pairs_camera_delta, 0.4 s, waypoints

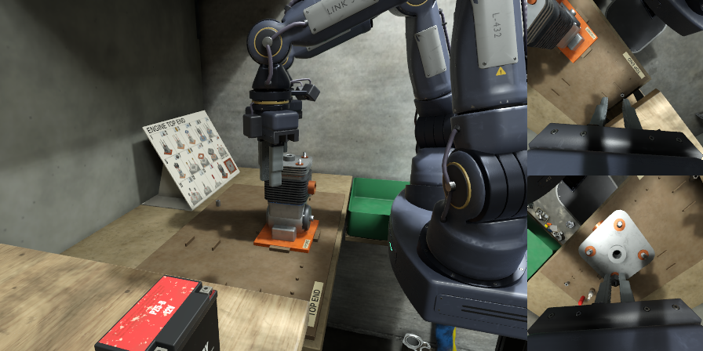R 43 -71 874, 1 95 31, -80 20 -57, 13. L 12 2 607, 1 95 32, 45 28 -85, 26. Base. Camera 1242, -1 -95 -31

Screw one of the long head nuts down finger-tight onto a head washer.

R: position x=-1 y=-1 z=+2 rotation rx=+1.2 ry=+53.1 rz=+17.2 grip=-13 | L: position x=+0 y=+0 z=+0 | base forward=+0 left=+0 turn_left=+0.0
